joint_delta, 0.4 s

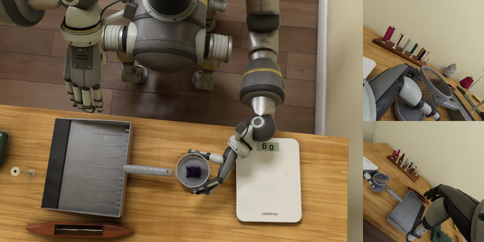R joints 124 40 -79 129 -105 98 -94, 523 -70 331, 0 0 -100, 100 0 0, 81, tips 13 -10 103, 18 89 104, 3 90 105, -11 90 102, -24 88 86. L joints 29 16 0 93 80 -47 20, 659 130 77, 16 -97 -21, -99 -16 0, 81, tips 13 10 103, 18 -87 105, 3 -82 105, -10 -82 102, -23 -80 90. Torso joints 198. Camera 714 98 1022, -19 -1 -98, -9 100 1

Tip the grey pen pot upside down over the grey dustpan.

R500501500500500500500500 L514510491543458493576483t500476504i500510502m500506500r500504501l500499500
